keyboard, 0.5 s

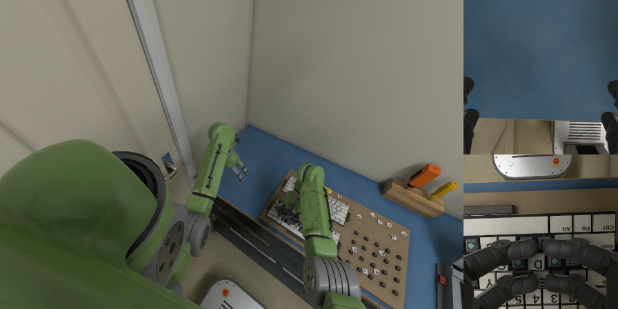R 239 767 308, -13 97 -18, -80 0 60, 4, tips 18 -10 130, 18 10 130, -18 10 130, -18 -10 130. L -5 657 485, 12 98 17, 81 0 -58, 126, tips 18 74 147, 18 -74 147, -18 -74 147, -18 74 147. Base. Camera 791, 0 75 66, 100 0 0

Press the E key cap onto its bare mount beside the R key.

R> a1 f13 s2 thumb 0 -3 3 index 0 4 3 middle 0 4 3 ring 0 -5 4
